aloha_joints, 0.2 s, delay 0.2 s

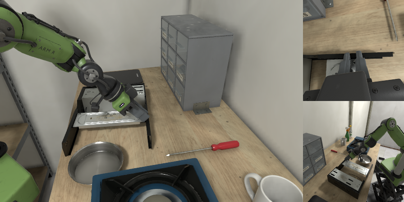R joints -58 44 33 100 40 -2 15, 232 510 939, 43 47 -77, 73 -68 -1, 13. Torso joints 192. Camera 563 84 1335, -48 69 -54, 83 56 -2
[-1.018, 0.774, 0.580, 1.751, 0.696, -0.033, 0.262, 0.14, 0.192]

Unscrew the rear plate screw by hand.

[-1.188, 0.856, 0.538, 1.560, 0.957, 0.129, 0.495, 0.14, 0.192]
